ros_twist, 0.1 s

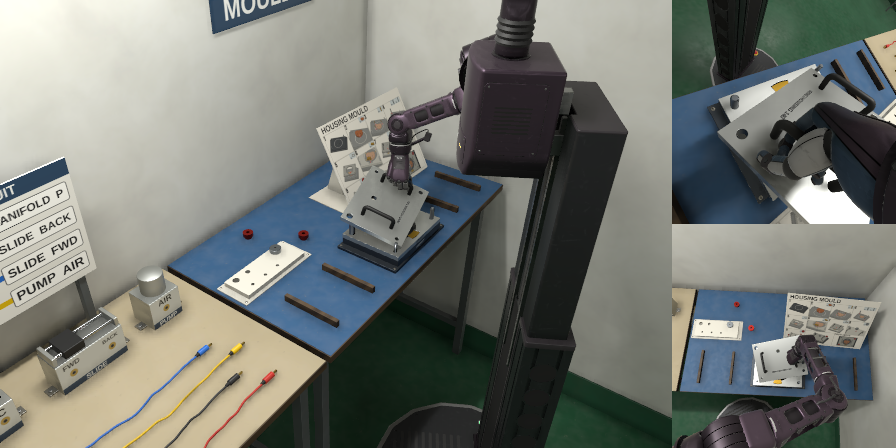R 218 -469 123, -11 -38 -92, 9 92 -39, 0, tips 28 25 103, 17 28 85, 5 30 59, -6 22 56, -14 20 64. Base. Camera 242 1108 1070, 10 -82 -57, -99 -11 0

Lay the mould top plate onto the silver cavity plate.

twist: {linear: {x: -0.005, y: 0.005, z: -0.015}, angular: {x: 0.00, y: 0.04, z: -0.10}}
gripper: {position: 0.000}
thumb: {thumb_x: 0.000, thumb_y: 0.000, thumb_z: 0.000}
index: {index_x: 0.000, index_y: 0.000, index_z: 0.000}
middle: {middle_x: 0.000, middle_y: 0.000, middle_z: 0.000}
ring: {ring_x: 0.000, ring_y: 0.000, ring_z: 0.000}
little: {little_x: 0.000, little_y: 0.000, little_z: 0.000}
cmd_vel: {linear: {x: 0.000, y: 0.000}, angular: {z: 0.00}}
